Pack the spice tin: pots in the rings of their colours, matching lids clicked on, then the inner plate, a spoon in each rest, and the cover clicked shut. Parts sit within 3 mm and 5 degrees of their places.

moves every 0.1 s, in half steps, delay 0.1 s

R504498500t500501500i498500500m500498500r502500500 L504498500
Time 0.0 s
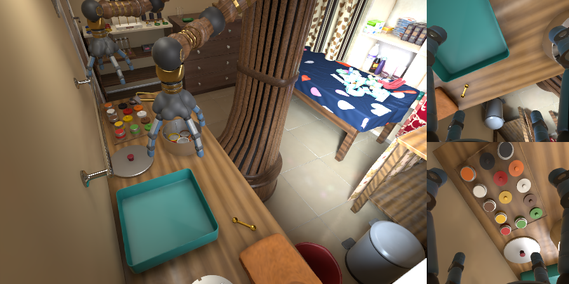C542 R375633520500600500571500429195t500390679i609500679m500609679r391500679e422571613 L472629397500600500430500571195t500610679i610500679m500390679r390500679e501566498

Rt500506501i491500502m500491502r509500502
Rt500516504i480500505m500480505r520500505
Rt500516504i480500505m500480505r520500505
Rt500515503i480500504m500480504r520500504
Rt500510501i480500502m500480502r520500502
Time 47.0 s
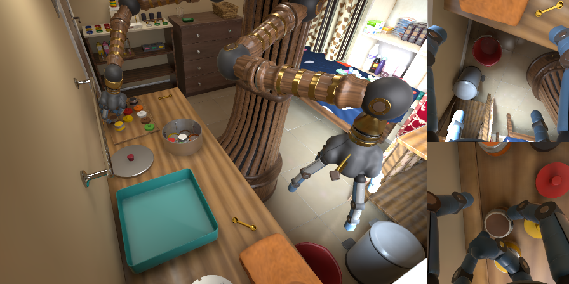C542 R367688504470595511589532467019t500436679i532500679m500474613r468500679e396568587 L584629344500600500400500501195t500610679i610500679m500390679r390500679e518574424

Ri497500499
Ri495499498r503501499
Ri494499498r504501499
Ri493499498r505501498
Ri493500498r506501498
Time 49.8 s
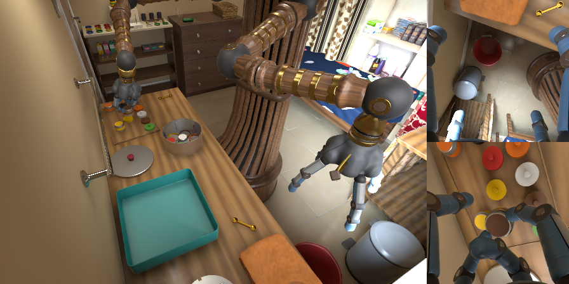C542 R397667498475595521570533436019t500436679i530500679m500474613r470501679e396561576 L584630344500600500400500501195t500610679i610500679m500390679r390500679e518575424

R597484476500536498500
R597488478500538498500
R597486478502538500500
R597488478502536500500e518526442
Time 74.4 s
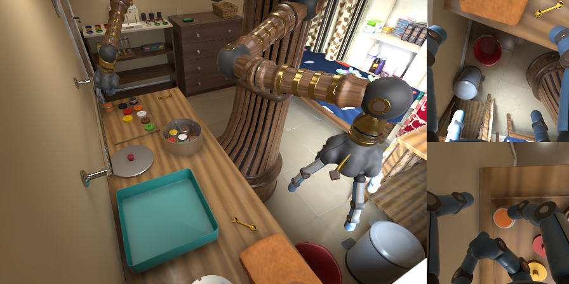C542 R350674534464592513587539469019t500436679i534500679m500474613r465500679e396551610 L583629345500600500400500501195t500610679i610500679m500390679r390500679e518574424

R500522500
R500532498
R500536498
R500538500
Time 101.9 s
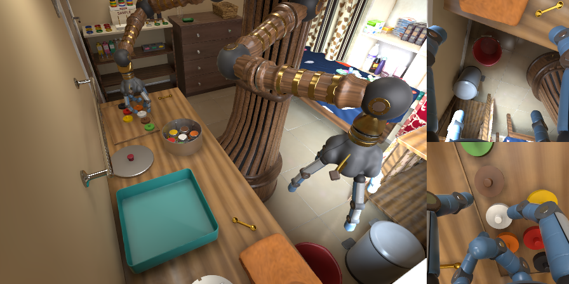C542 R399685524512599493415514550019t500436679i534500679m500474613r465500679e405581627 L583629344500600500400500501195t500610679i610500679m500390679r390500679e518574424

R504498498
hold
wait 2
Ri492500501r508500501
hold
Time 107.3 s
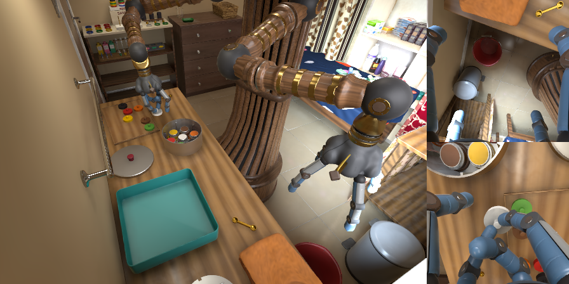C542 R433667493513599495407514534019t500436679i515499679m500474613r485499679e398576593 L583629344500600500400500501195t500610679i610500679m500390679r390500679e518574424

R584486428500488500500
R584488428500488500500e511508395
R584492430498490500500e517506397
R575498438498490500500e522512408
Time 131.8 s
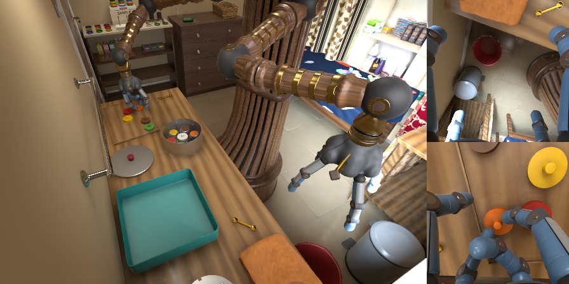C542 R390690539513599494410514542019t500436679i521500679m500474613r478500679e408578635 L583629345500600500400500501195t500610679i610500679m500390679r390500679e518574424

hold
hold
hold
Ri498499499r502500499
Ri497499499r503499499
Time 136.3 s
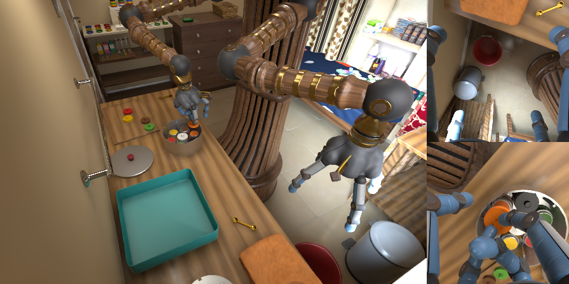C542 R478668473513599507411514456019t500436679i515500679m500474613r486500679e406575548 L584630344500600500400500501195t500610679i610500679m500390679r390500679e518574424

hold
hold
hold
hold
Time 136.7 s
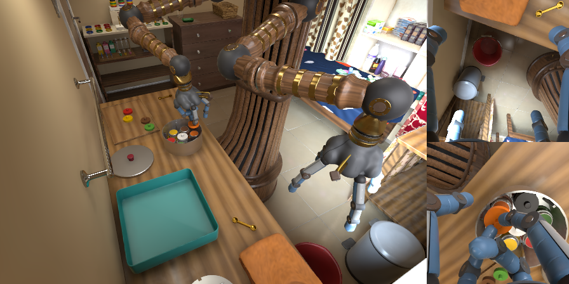C542 R478668473513599506411514456019t500436679i515500679m500474613r486500679e406575548 L584629344500600500400500501195t500610679i610500679m500390679r390500679e518574424

hold
R500500504
hold
R500498504
hold
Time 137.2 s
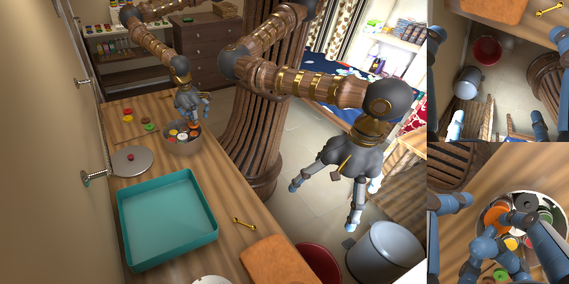C542 R477668473513599506411514456019t500436679i515500679m500474613r486500679e406575549 L584629344500600500400500501195t500610679i610500679m500390679r390500679e518574424

hold
R500514502
R500534502500498500500
R500550502
R500556502e510530497
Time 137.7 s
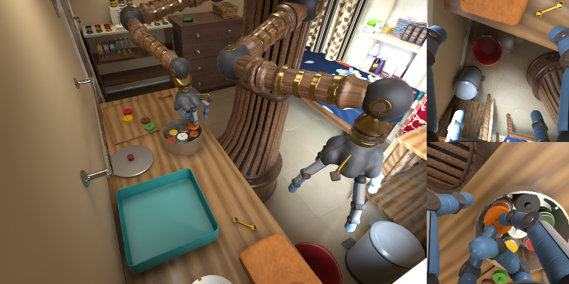C542 R477673473513599506412514455019t500436679i515500679m500474613r486500679e407579548 L584629344500600500400500501195t500610679i610500679m500390679r390500679e518574424

R502548504e511524495
R500536504
R500526504
R500518504
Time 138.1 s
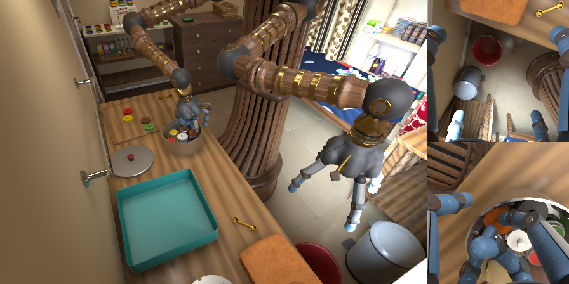C542 R478683473513599507412514455019t500436679i515500679m500474613r486500679e409583548 L584630344500600500400500501195t500610679i610500679m500390679r390500679e518574424

R500516504
R500520504i499501500r499501500
R500520504i499502500r498502500
R500518504i499504501r497504501
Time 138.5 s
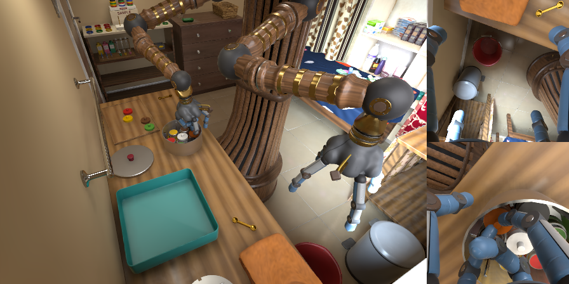C542 R477685473513599506412514455019t500436679i515499678m500474613r486499678e409584548 L584629344500600500400500501195t500610679i610500679m500390679r390500679e518574424

R499508506i499505502r497505502
R499498506i500506502r498506503
R497498506i501506502r501506502
hold
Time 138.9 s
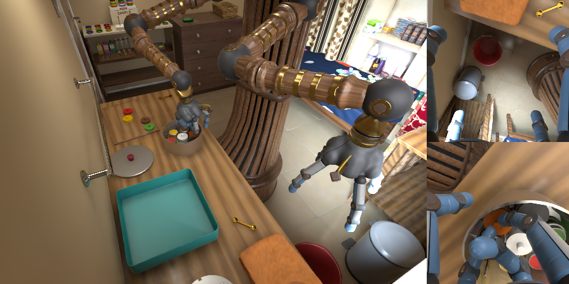C542 R478684473513599506412514455019t500436679i514501680m500474613r484502680e409584549 L584630344500600500400500501195t500610679i610500679m500390679r390500679e518574424

Ri501498498r502496498
R498502504i504496499r501494497
Ri508497501r492496501
Ri510501501r491501501
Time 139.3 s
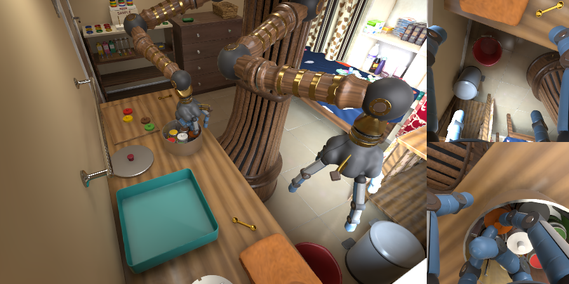C542 R477684473513599506412514455019t500436679i516500679m500474613r485500679e409584549 L584629344500600500400500501195t500610679i610500679m500390679r390500679e518574424

Ri512504503r491505502
Ri511507503r493508502
Ri504508503r495510503
Ri494507500r502509501
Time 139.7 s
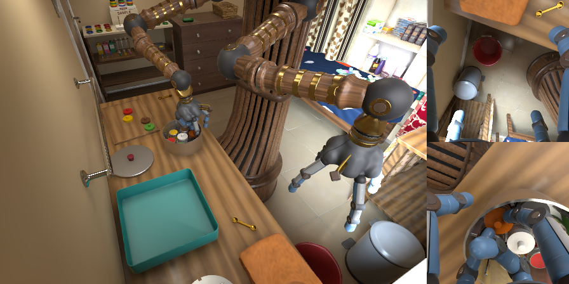C542 R478684473513599506412514455019t500436679i525503680m500474613r477504680e409584549 L584629344500600500400500501195t500610679i610500679m500390679r390500679e518574424

Ri492504499r508506499
Ri492501499r508502499
Ri491495499r509495499
hold
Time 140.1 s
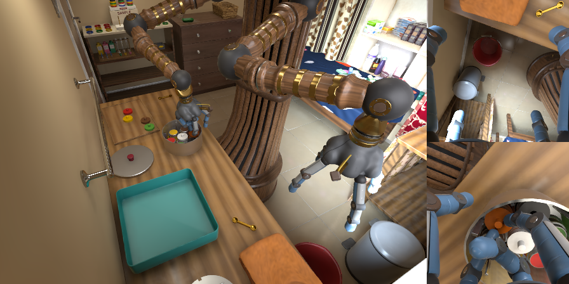C542 R477684473513599506412514455019t500436679i519507680m500474613r482509680e409584549 L584629344500600500400500501195t500610679i610500679m500390679r390500679e518574424

Ri505493500r494491500
Ri508492501r492490501
Ri508491501r492490501
Ri510495501r491496501
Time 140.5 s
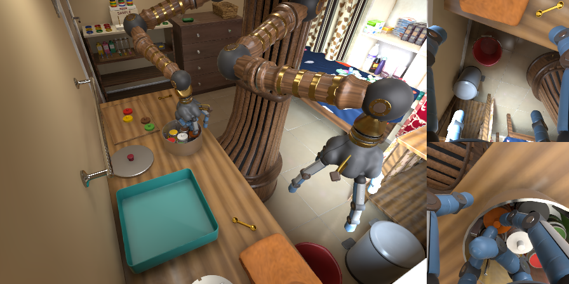C542 R477684473513599506412514455019t500436679i519498680m500474613r481498680e409584549 L584630344500600500400500501195t500610679i610500679m500390679r390500679e518574424

R500498502i509501501r491504501
R500484502i506508502r493512501e499488494
R500464502i499510501r498514501e494476495
R498448504i495504499r504505499e490472503
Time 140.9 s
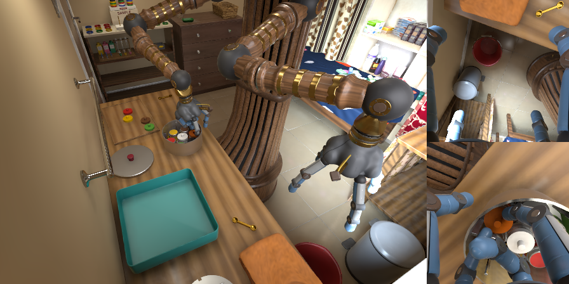C542 R477682473513599506412514455019t500436679i528501682m500474613r473503681e408581548 L584629344500600500400500501195t500610679i610500679m500390679r390500679e518574424

R491444507i495499498r505496499e489472507
R474452515i497497498r504493498e484472520
R457462526500498500500i499497498e480476536
R434476535500496500500r501498499e476476552
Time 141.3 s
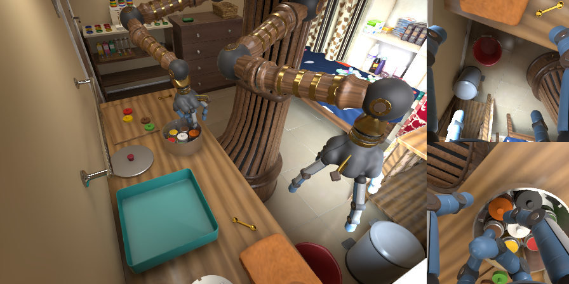C542 R473671475512599506412514455019t500436679i522501680m500474613r477502680e404575554 L584630344500600500400500501195t500610679i610500679m500390679r390500679e518574424

R417488544500494500500r500499500e475478566
R408498549502494500500r500499500e476484574
R408502549502496500500e480486572
R409506547500496500500e485486567
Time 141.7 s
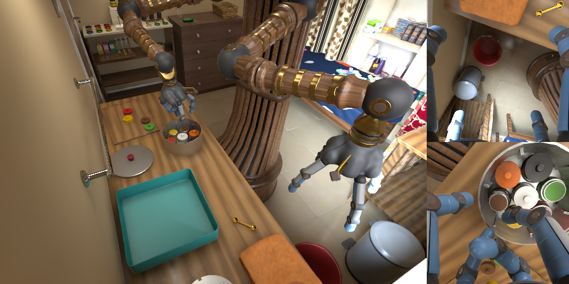C542 R455669484512599507414514452019t500436679i522500679m500474613r478500679e399570570 L584629344500600500400500501195t500610679i610500679m500390679r390500679e518574424

R408508549500494500500e487486569
R408508549500494500500e491490563
R411508547500496500500e494490558
R411512547502496502500
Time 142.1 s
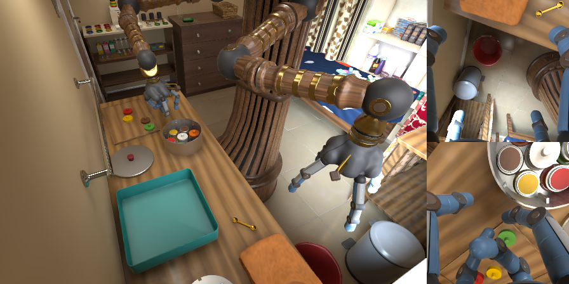C542 R435671494513599507416514448019t500436679i522500679m500474613r478500679e396567586 L584629344500600500400500501195t500610679i610500679m500390679r390500679e518574424

R411514547502494502500
R413520545
R419528544500496500500e502506536
R440536534e502508518
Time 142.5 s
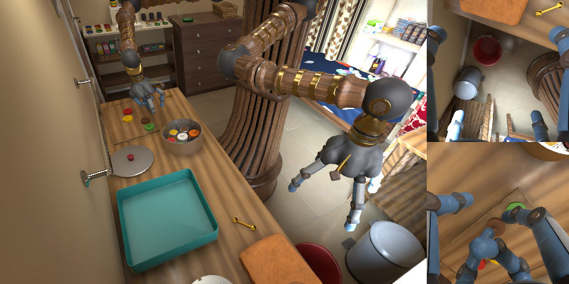C542 R415675504512599508418515445019t500436679i522500679m500474613r478500679e396568597 L584629344500600500400500501195t500610679i610500679m500390679r390500679e518574424

R461542522500498502500e504520504
R483542510
R496534504
R500518502
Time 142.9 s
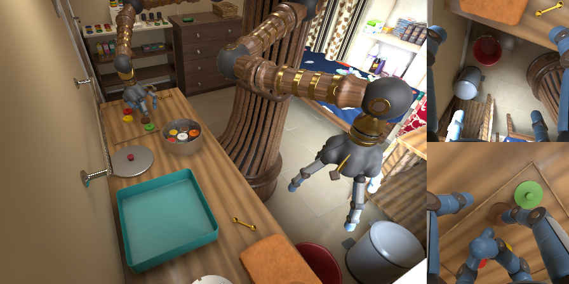C542 R407684508512599508419515444019t500436679i522500679m500474613r478500679e397572598 L583629344500600500400500501195t500610679i610500679m500390679r390500679e518574424

hold
hold
hold
hold
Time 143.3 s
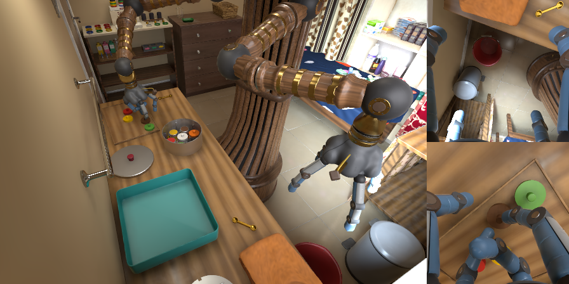C542 R407685509512599508418514444019t500436679i522500679m500474613r478500679e397572598 L584629344500600500400500501195t500610679i610500679m500390679r390500679e518574424

R502498500
R502498498
hold
hold
hold
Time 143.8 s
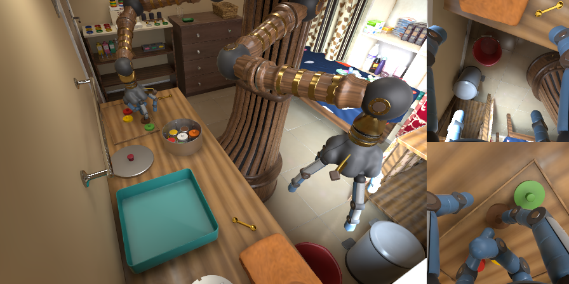C542 R407685508512599508418514444019t500436679i522500679m500474613r478500679e397572598 L583629344500600500400500501195t500610679i610500679m500390679r390500679e518574424

R504510502500498500500
R504520502
R502522502
R500516500
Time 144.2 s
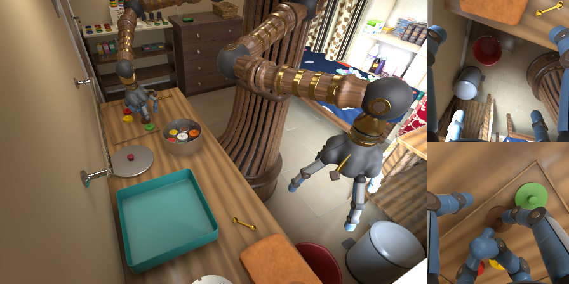C542 R408689508512599508419514443019t500436679i522500679m500474613r478500679e398575598 L584629344500600500400500501195t500610679i610500679m500390679r390500679e518574424

hold
R502500502
R502498502
hold
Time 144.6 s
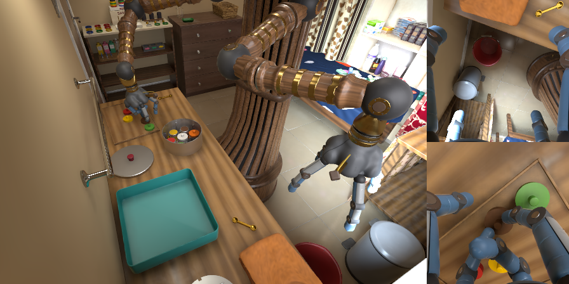C542 R408690508512599508419514443019t500436679i522500679m500474613r478500679e398575597 L584629344500600500400500501195t500610679i610500679m500390679r390500679e518574424

Ri492500500r507500500
hold
hold
Ri497500500
hold
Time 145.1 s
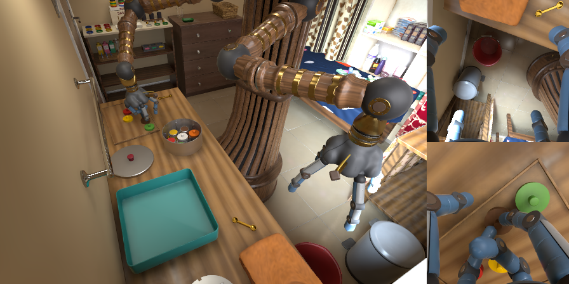C542 R408690508512599508419514443019t500436679i515500679m500474613r484500679e398575597 L584629344500600500400500501195t500610679i610500679m500390679r390500679e518574424

Rr503500499
Ri498500499r504499498
Rr505499498
Ri497500498
Rr505500498
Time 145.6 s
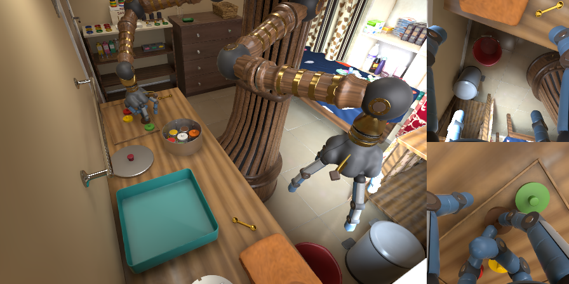C542 R408690508512599508419514443019t500436679i515500679m500474613r485499679e398575597 L584629344500600500400500501195t500610679i610500679m500390679r390500679e518574424

Rr505501497
Ri496501497r504501497
Ri495501497
R502496500
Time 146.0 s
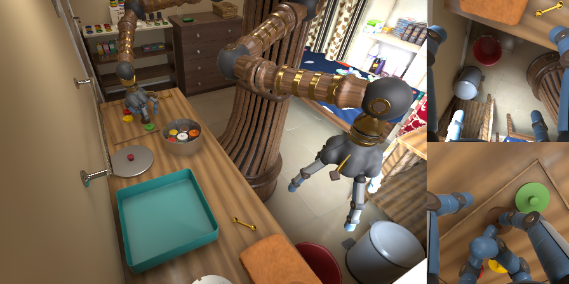C542 R408690508512599508419514443019t500436679i515500679m500474613r486500678e398575597 L584629344500600500400500501195t500610679i610500679m500390679r390500679e518574424

R502484500
R502470502e496482500
R500454502e494470499
R500444502e494468501
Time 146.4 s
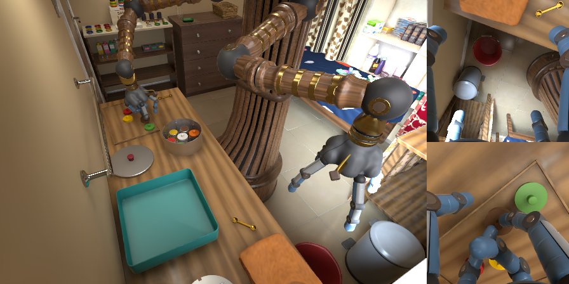C542 R408686508512599508419514443019t500436679i515501678m500474613r486500678e397571598 L583629344500600500400500501195t500610679i610500679m500390679r390500679e518574424

R502452502e496476502
R502466500e498486500
R502482500e499494494
R502494500
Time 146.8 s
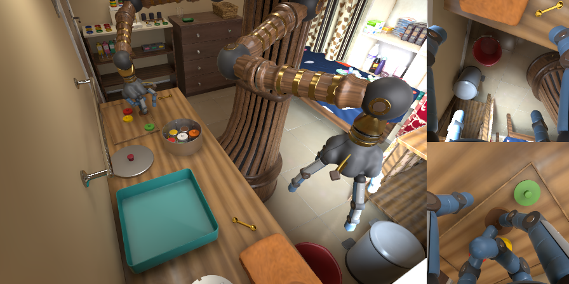C542 R407677508511599508419514443019t500436679i515501678m500474613r486500678e396567600 L584629344500600500400500501195t500610679i610500679m500390679r390500679e518574424

R502498500
hold
R504496500
R514488497500494500500
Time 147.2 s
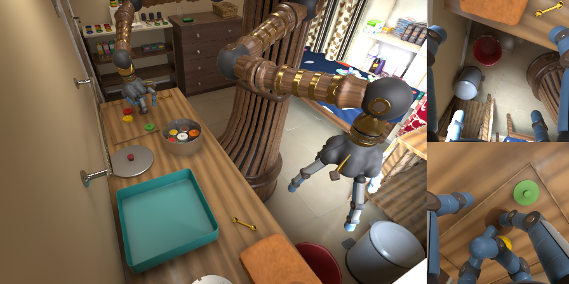C542 R408676508512599508419514443019t500436679i515501678m500474613r486500678e396567599 L583629344500600500400500501195t500610679i610500679m500390679r390500679e518574424

R527480489500488500500
R550476479500478500500
R569476471500470500500e497490451
R580478464500466500500e499490438
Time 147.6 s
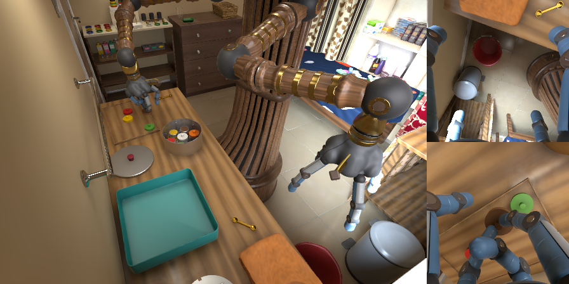C542 R418672504510599510429514431019t500436679i515501678m500474613r486500678e396564594 L583629344500600500400500501195t500610679i610500679m500390679r390500679e518574424

R584480463500464500500e499490430
R586482463500462500500
R584482463500462500500
R584482463500464500500
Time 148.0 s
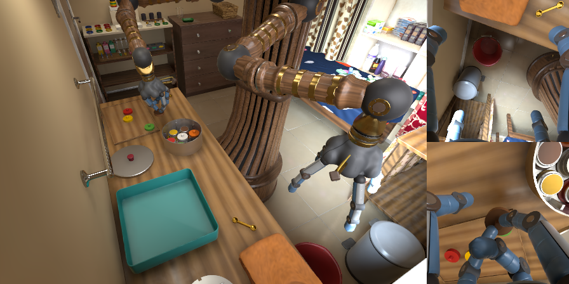C542 R436668495507599512451514414019t500436679i515501678m500474613r486500678e396563579 L584629344500600500400500501195t500610679i610500679m500390679r390500679e518574424

R586486465500464498500e512496421
R586488465500462498500
R584490465500464500500
R578498468500466500500
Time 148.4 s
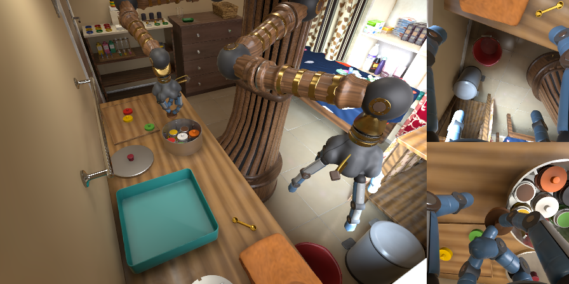C542 R452666488504599514474514404019t500436679i515501678m500474613r486500678e398562565 L584629344500600500400500501195t500610679i610500679m500390679r390500679e518574424

R565502473500472498500e523504430
R544510483498480498500e519508452
R525516491498488500500
R512512499
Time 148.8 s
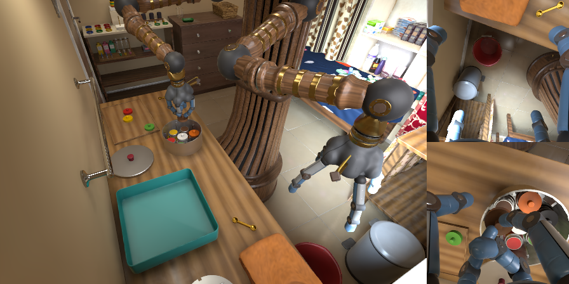C542 R465668482501599514494514401019t500436679i515501678m500474613r486500678e403564550 L584630344500600500400500501195t500610679i610500679m500390679r390500679e518574424

hold
R500500502
hold
hold
hold
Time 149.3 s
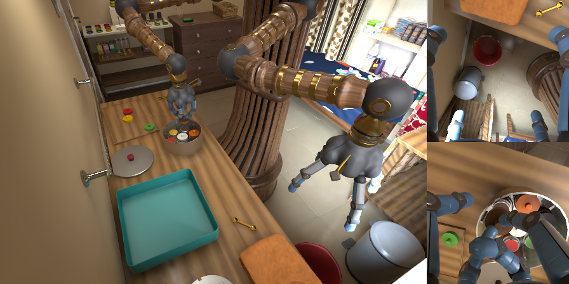C542 R465668482501599514494514401019t500436679i515501678m500474613r486500678e404564549 L584629344500600500400500501195t500610679i610500679m500390679r390500679e518574424

R500498504
hold
hold
hold
R498516504500500498500
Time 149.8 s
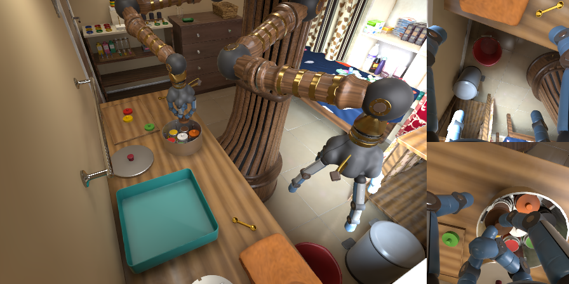C542 R465668482501599514494514401019t500436679i515501678m500474613r486500678e404564550 L584629344500600500400500501195t500610679i610500679m500390679r390500679e518574424

R496532504
R498548504500500498500
R498554502500498498500
R498550502e509530493
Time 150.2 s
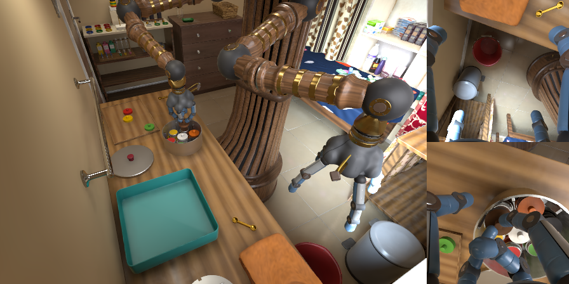C542 R465678482503599515495515401019t500436679i515501678m500474613r486500678e405571550 L584629344500600500400500501195t500610679i610500679m500390679r390500679e518574424

R500538502e507520495
R502526502e504518498
R502518504e504514498
R500516504e504512496
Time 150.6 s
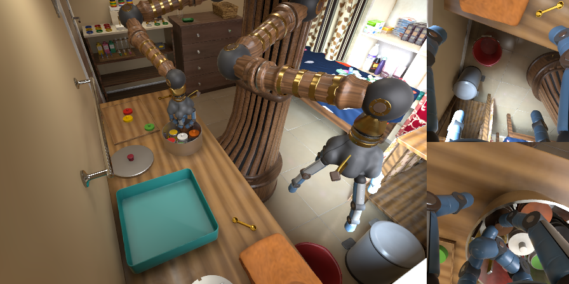C542 R465684482503599515495515401019t500436679i515501678m500474613r486500678e406574549 L584629344500600500400500501195t500610679i610500679m500390679r390500679e518574424

R500520504i500499501r498500502e504514496
Ri499498502e504512496
Ri496498500r500500502
R499508506i495499500r501501502
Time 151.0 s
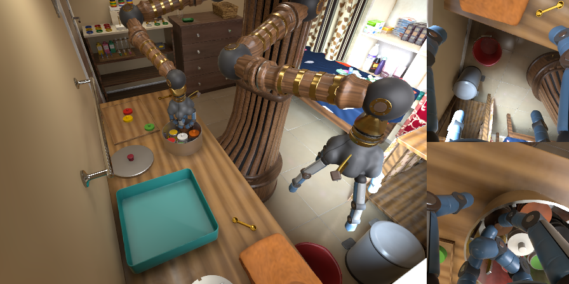C542 R465685482503599514495514401019t500436679i514499678m500474613r486499678e406575549 L584629344500600500400500501195t500610679i610500679m500390679r390500679e518574424

R497500508i496499501r501502502
R499498506i496500500r500503502
hold
Ri503500499r498500499
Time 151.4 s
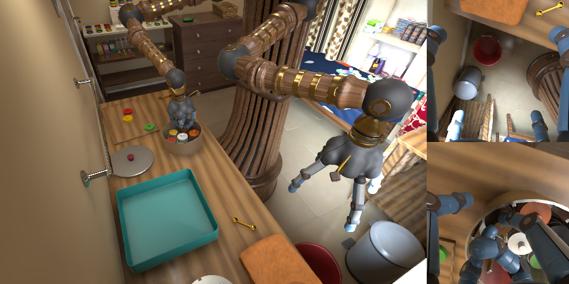C542 R465684482503599514495514401019t500436679i515500681m500474613r486500680e405574549 L584630344500600500400500501195t500610679i610500679m500390679r390500679e518574424

Ri507500500r494500500
Ri508500501r492500501
R500500504i510500501r491500501
Ri511500503r488500503
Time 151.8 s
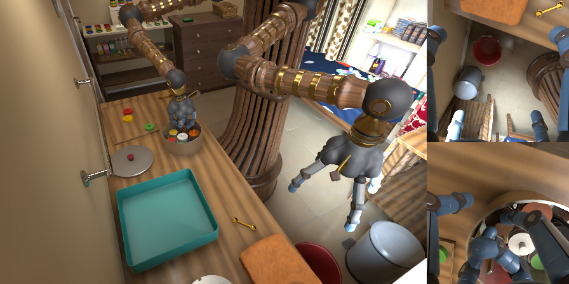C542 R465684482503599515495515401019t500436679i520500680m500474613r482500679e405574550 L584629344500600500400500501195t500610679i610500679m500390679r390500679e518574424

Ri510500504r488500504
Ri503500503r493500504
Ri495500501r501500502
hold
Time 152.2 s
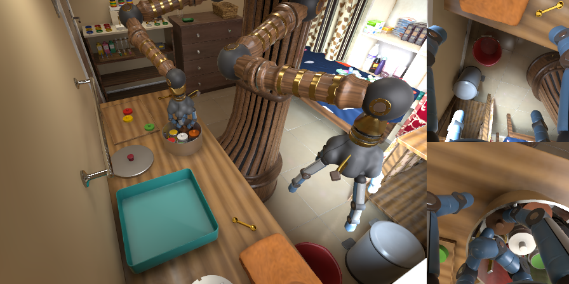C542 R465684482503599514495515401019t500436679i523500682m500474613r477500681e405574550 L584629344500600500400500501195t500610679i610500679m500390679r390500679e518574424

hold
hold
Ri498501498r505501498
Rr507501498
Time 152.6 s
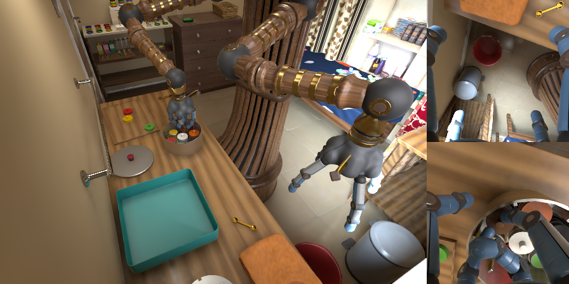C542 R464684482502599514495515401019t500436679i519500681m500474613r479500681e405574549 L584629344500600500400500501195t500610679i610500679m500390679r390500679e518574424

Rr509502497
Ri501500500r508502498
R502498502i502500501r503502500
R500482502i505499503r497500502
